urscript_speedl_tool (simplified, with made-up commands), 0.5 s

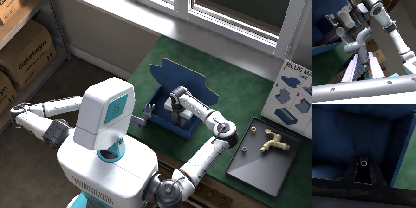R 44 1786 983, 0 100 -1, 86 0 -50, 33. L -117 1647 925, 91 3 -42, -16 -90 -41, 28. Base. Camera 2549, -3 85 53, 100 3 0

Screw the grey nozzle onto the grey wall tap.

right: speedl(in_tool([0.011, 0.088, -0.176, 0.00, 0.01, -0.26]), a=5)
right: rq_move(172)
left: speedl(in_tool([0.000, 0.000, 0.000, 0.00, 0.00, 0.00]), a=5)
left: rq_move(255)
set_base([0.000, 0.000, 0.000])
